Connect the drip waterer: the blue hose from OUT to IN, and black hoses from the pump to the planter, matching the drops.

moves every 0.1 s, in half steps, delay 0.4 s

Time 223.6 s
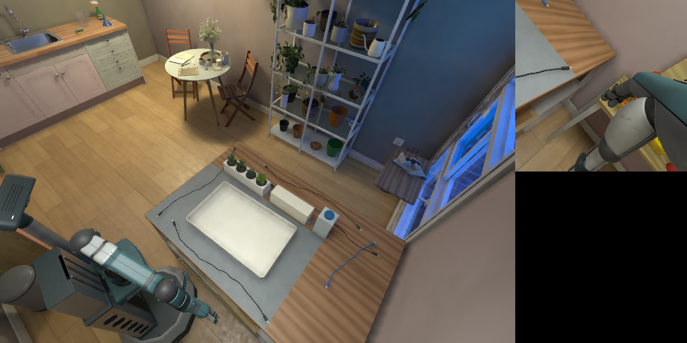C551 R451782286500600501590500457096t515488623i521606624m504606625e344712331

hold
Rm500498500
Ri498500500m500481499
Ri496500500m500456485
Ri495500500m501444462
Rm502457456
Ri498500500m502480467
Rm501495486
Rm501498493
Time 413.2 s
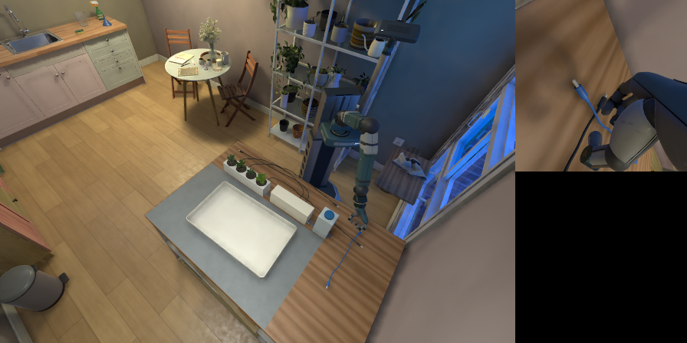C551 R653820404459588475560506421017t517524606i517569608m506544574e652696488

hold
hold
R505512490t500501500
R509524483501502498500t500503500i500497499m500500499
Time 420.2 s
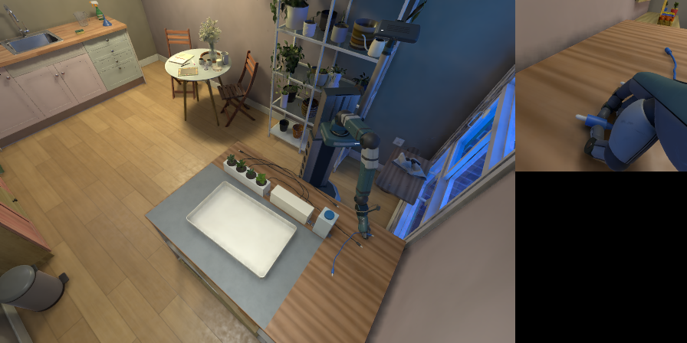C551 R677833396550581469448500415002t518533606i519556608m506545565e658716480

R508464500500498500500t500504497i501491494
R517446501500496500500t500501498i501493496
R531428505500494500500t499500499i501494497
R543416506500492500500
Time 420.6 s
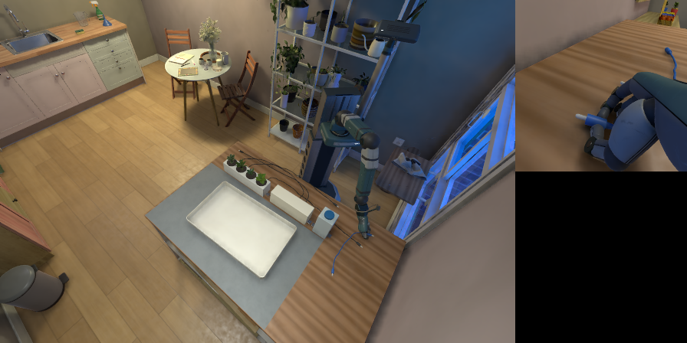C551 R677833396550581469448500415002t518533606i519556608m506545563e658715480

R552408507500490500500
R557408508500490500500
R551412510502492499500
R539422511503496497500
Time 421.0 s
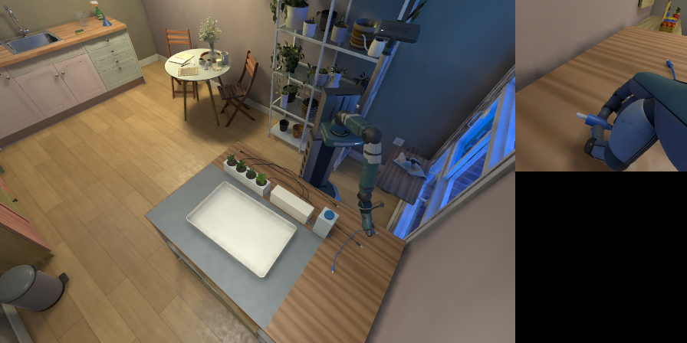C551 R680822396551581470450500414003t518532607i519556608m506545563e659707483

R510446514506506492500
R480472518511516486500
R454494520512524484500
R440506522513528481500
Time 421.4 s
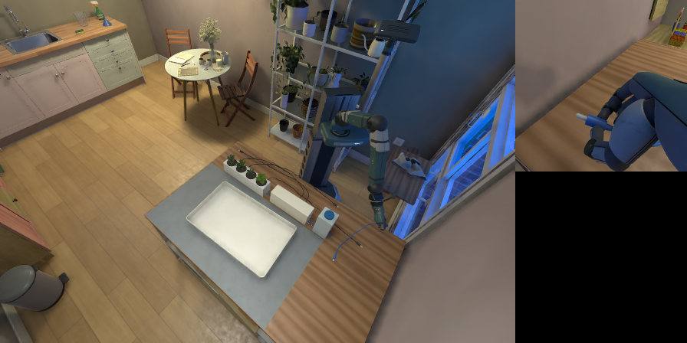C551 R691803398553581474455500411003t518532607i519555608m506545563e663693492

R434512522513530481500
R433512520513532481500
R431510521513532481500
R432510523514532483500
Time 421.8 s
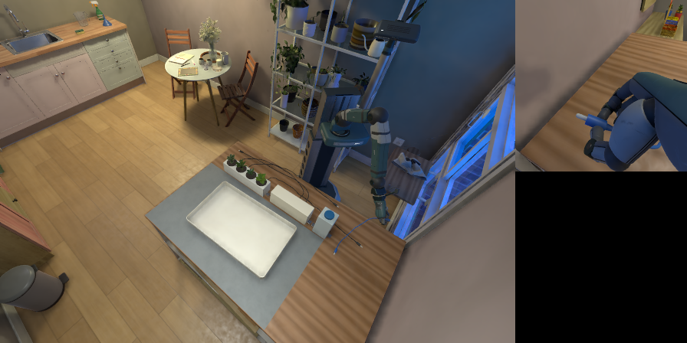C551 R688796402557578473447510416003t518532607i519555608m506545563e661686497

R432512523512532484500
R432512523512532484500
R435512522511534482500
R439516520511534482500
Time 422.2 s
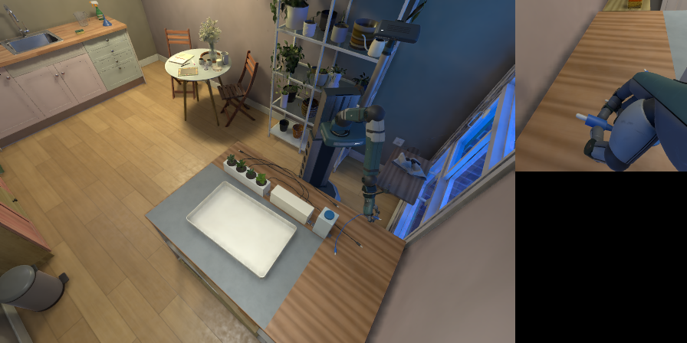C551 R674798406561572467432526432003t518532607i519555608m506545563e656684498

R445520519511532482500
R451526517512532484500
R454528514509532483500
R455528511509532483500
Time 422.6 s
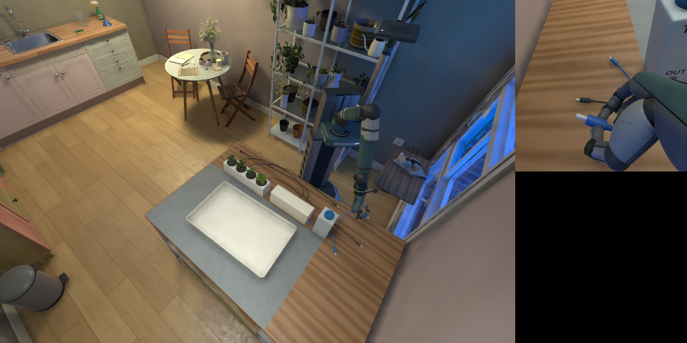C551 R661800411561568458422541453003t518532607i519555608m506545563e650682499

R456528513512534484500
R457528515512534484500
R457528515510534484500
R458528513508534485500
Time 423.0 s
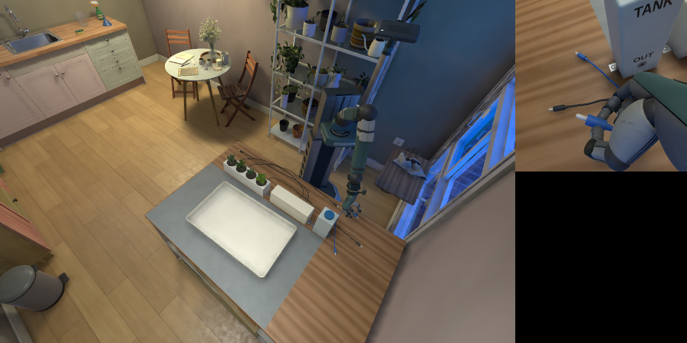C551 R650805414558563448419554476003t518532607i519555608m506545563e646683498

R458528513508534485500
R458528513510534484500
R458528513511534486500
R458528515511534486500
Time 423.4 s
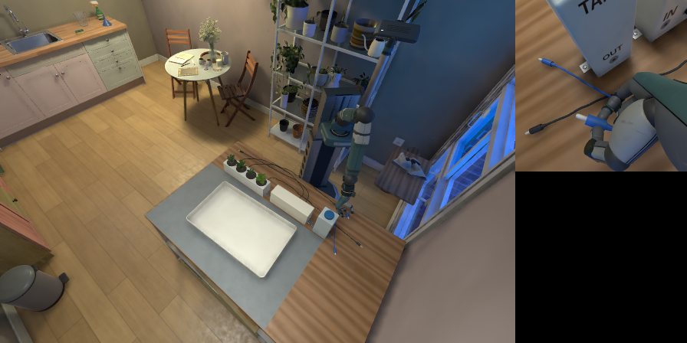C551 R641811417551561440424565500003t518532607i519555608m506545563e642686496

R460526514509534487500
R462526512507534488500
R469522509505528490500
R477516507507520494500
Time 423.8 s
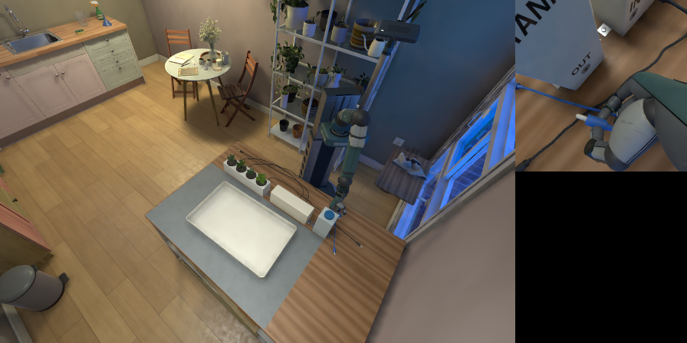C551 R632817419542560432435572523003t518532607i519555608m506545563e639689493

R487508504503510497500
hold
hold
hold
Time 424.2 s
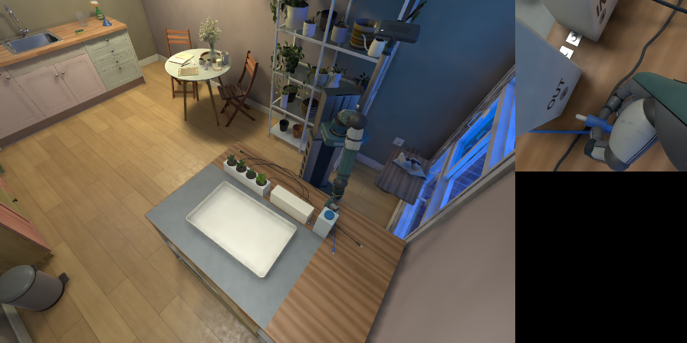C551 R625822421530561426449575541003t518532607i519555608m506545563e635693492

hold
R517492495498496501500
R536484487496492501500
R556474479494488502500
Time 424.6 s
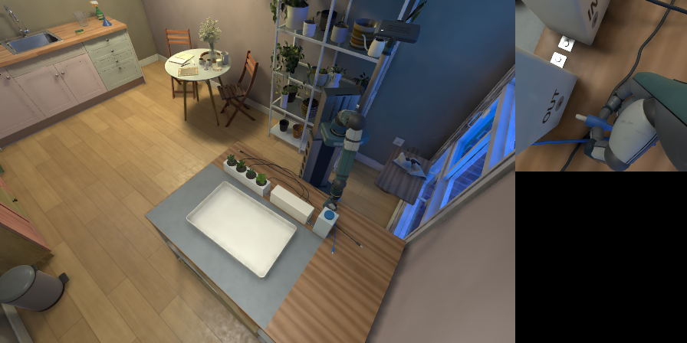C551 R623824422528561426452576545003t518532607i519555608m506545563e634693491

R572468474494484500500
R583466471492482500500
R589464469492482500500
R591462469492482500500
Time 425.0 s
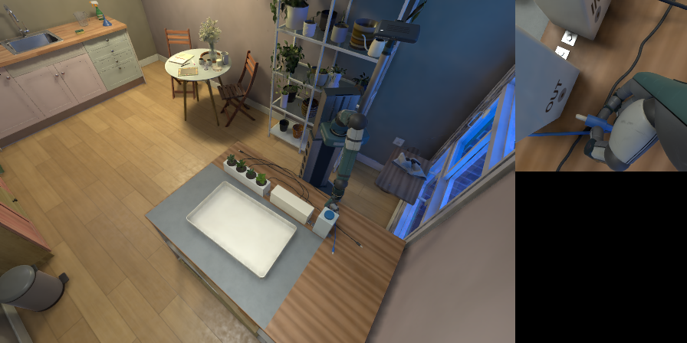C551 R627822420530560426450576542003t518532607i519555608m506545563e636692492

R590462467490482501500
R590462467489484499500
R588462465489486499500
R581460457489486499500
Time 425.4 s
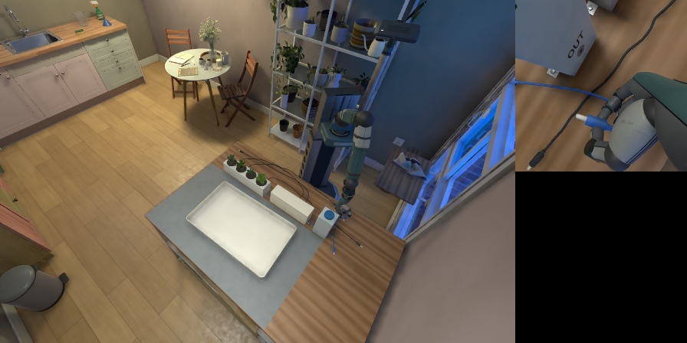C551 R643815414538557427445578532003t517532607i519555608m506545563e645689493

R575458450487486500500
R568456442483490499500
R562456435480492498500
R559456432480492498500
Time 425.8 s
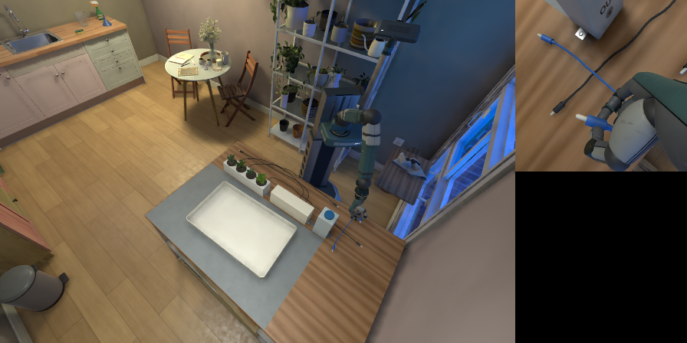C551 R662806407547551428443580519003t517532607i519555608m506545563e653687495

R559456432482492497500t499503498i501493496
R557454433482494497500t499502498
R557456433482494495500t499503498
R555456433480494496500t500504497i502492495
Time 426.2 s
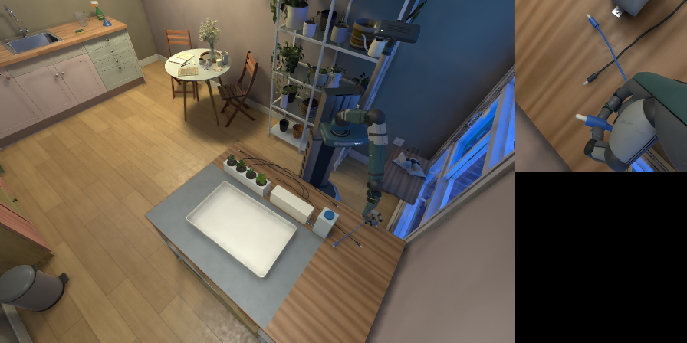C551 R677797395554542427442582505003t517532607i519555608m506545563e659688494

R552458438482494497500t500505497i502491494
R541466450487496498500t500506497i502490494
R529476464489498497500t500506496i502489493
R516488483i502490494
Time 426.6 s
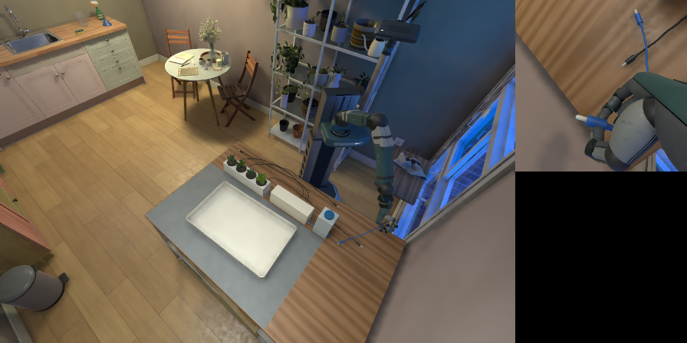C551 R689787380558532425444583492003t517532607i519555608m506545563e663693492

Rt500502498i501493496
Rt500500498i501494497
R500500500500500500500
hold
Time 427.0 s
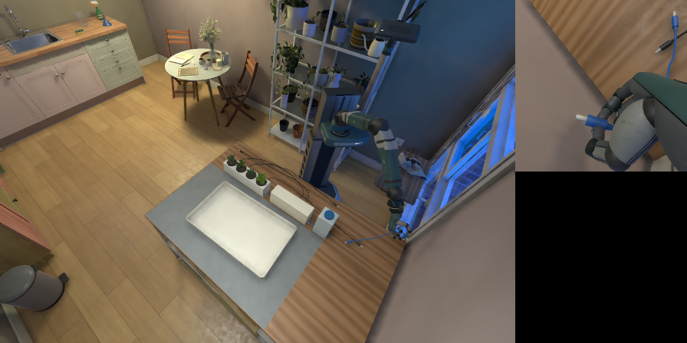C551 R698779369562523425447582481002t517533607i519555608m506545563e666698489

R497500503t500502499
R488498516502500501500
R475498535504502501500
R460496556507504502500
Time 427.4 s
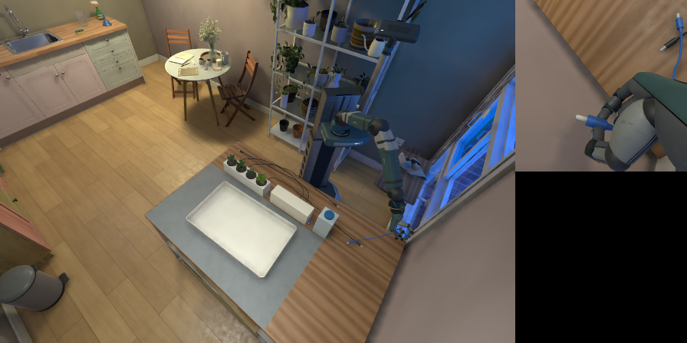C551 R699779368562522424447583480003t517532606i519555608m506545563e666699489

R449496574511506501500
R443496582513506502500t500503498
R442496584513506502500t500504497i501493496
R442498584513506502500t500505497
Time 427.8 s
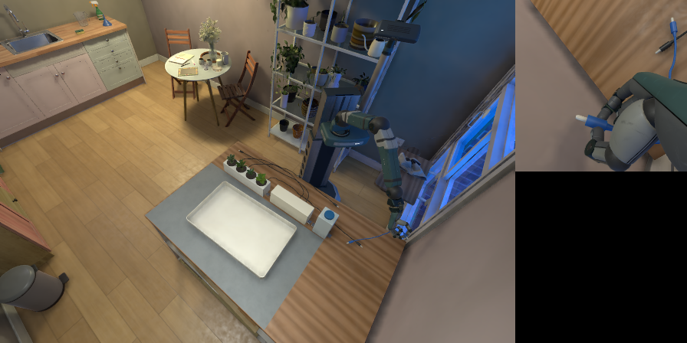C551 R696779372561523424446582482003t517531607i519555608m506545563e665695490

R439500581513508502500i502491495
R435508576513508502500t500506496i502490494
R431518569515510502500t500507495i502489493
R426530558515512502500
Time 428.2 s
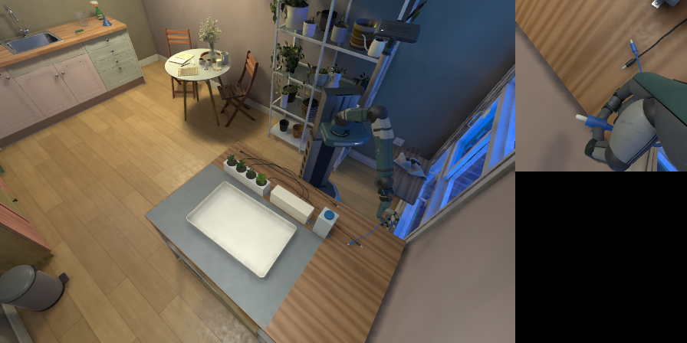C551 R685778388557530424445583491003t517532607i519555608m506545563e661683499

R421540549517514501500t501506496i502490494
R418544548517514501500t501504497i498492495
R418544548517516501500t502505497i496491495
R418544546517516501500t502502498i495494496
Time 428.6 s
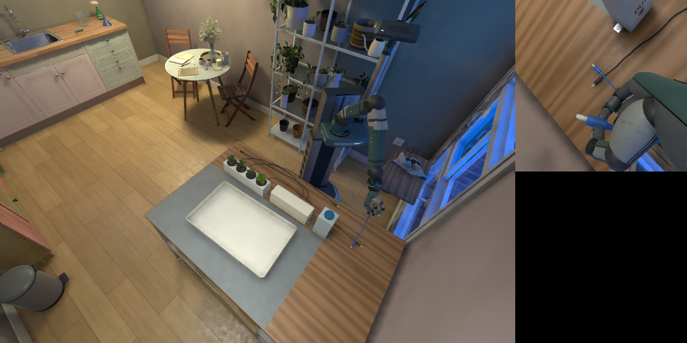C551 R671780405552538423443582502002t517533607i519555608m506545563e655674507

R419546543516516499500t502501498i500494496
R422552538516518499500t500500499i501494497
R425558529516518497500
R431568513516518497500
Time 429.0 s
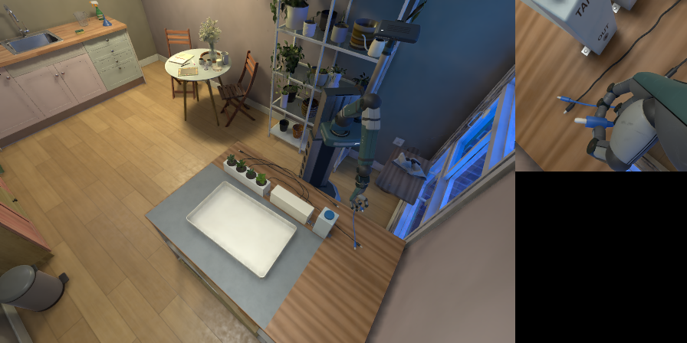C551 R654789415543547423444581518002t516534606i520556608m506545563e650674508

R437576500515518495500
R443582492513516496500t500502498i501494497
R448578488511516497500
R459564489510514497500
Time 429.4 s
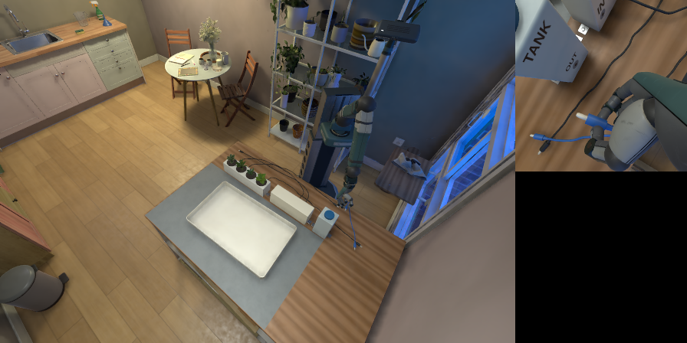C551 R638801423534556425448578534003t517532607i519556608m506545563e643677504

R471546494508510498500t500503498i501493496
R483524499t500502498
Ri501494497
hold
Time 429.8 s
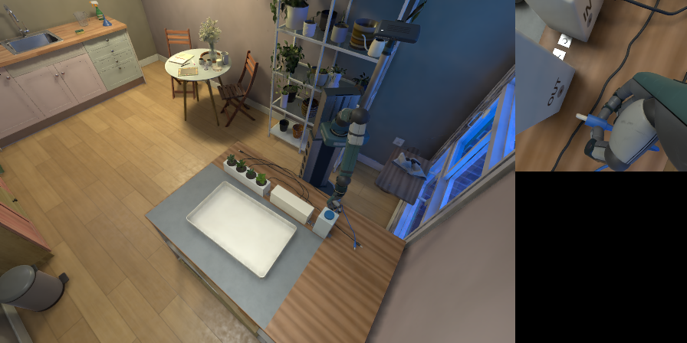C551 R626818422527563427455575548003t517532607i519556608m506545563e637689494

Rt500501499
R498500499
R494504493494498502500
R491508490491494505500
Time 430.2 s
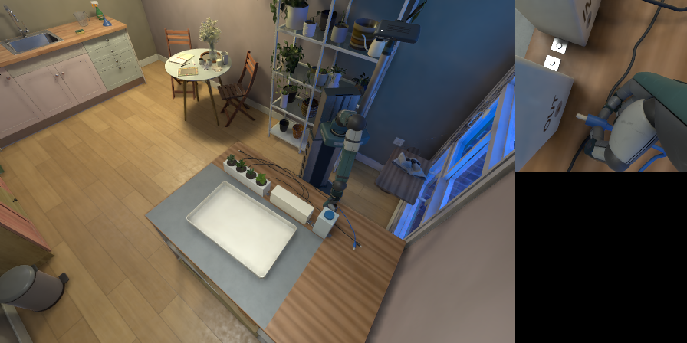C551 R622824421525565428458574552003t517532606i519556608m506545563e634694491

R488510487491494505500
R485506484493496504500
R487502483
R490502488
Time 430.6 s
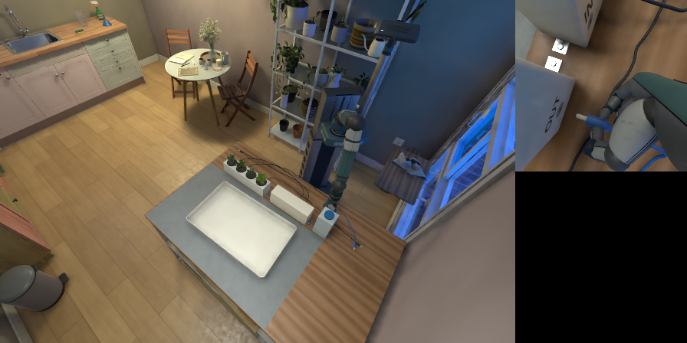C551 R622824421525564427457575551003t517532607i519555608m506545563e634694491

R493500492
R493500492
R494500493
R494500495
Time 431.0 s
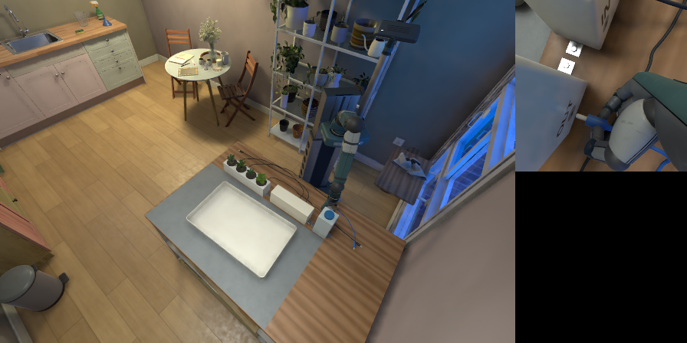C551 R619825417526561425454576546003t517532607i519555608m506545563e632697490

hold
Rt500503498i501493496
Rt500504498
Rt501505497i502492495
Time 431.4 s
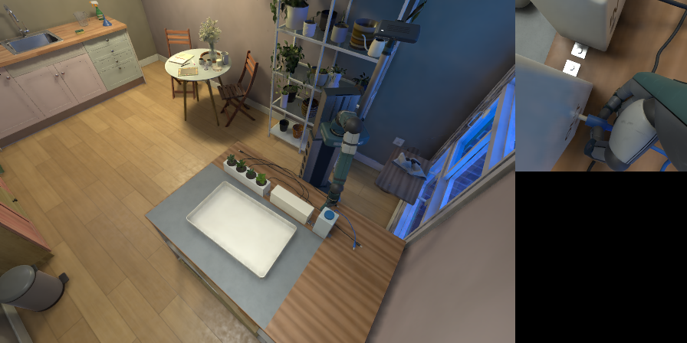C551 R618826416525561425454576546003t517532607i519555608m506545563e632698489

hold
R498500494
R496498493t501502498i501493496
R496498493498504499500t500501499i500494497
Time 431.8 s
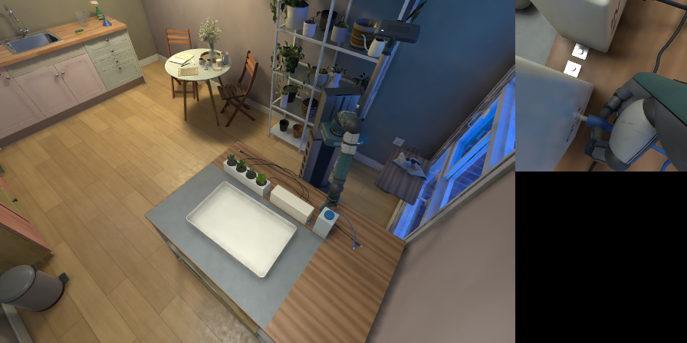C551 R617826416525561425454576546003t517532607i519555608m506545563e632698489

R498498494498506499500t500500499
R501496496495510497500t500500499i500495497
R501494498495512497500t501500499
R501496498495510497500i501495498m500500501
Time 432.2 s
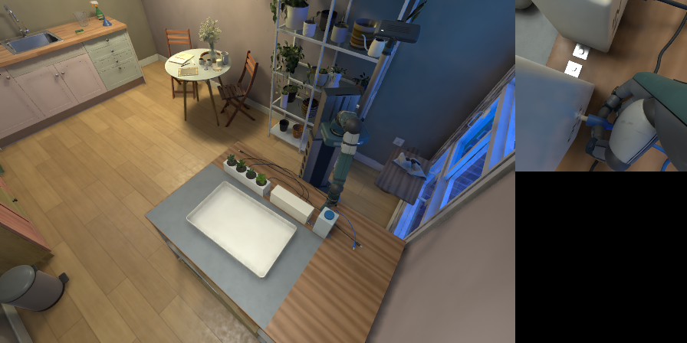C551 R617826415525561425454576546002t517533606i520556608m506545563e631698489

R501496498497508497500
Rt500500499i501496498
Rm500499501
Rm500499502
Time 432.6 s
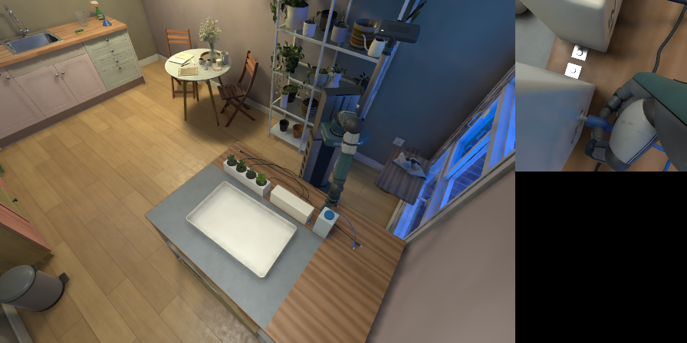C551 R617825415521558422458578547003t517532606i519556607m506545563e632698489

hold
Rt500502499i501494497
Rt501508497i502490494m500500501
Rt501514494i503485491
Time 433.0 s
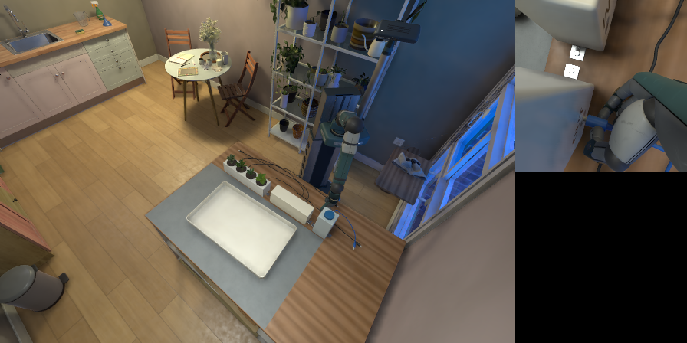C551 R617825414519557420461579547004t517531606i519556608m506545564e632697489

Rt501515493i502484489m500501499
R498498499498500501500t501515492i502482488m500501498
hold
Rm500500498
R500500500i504482489
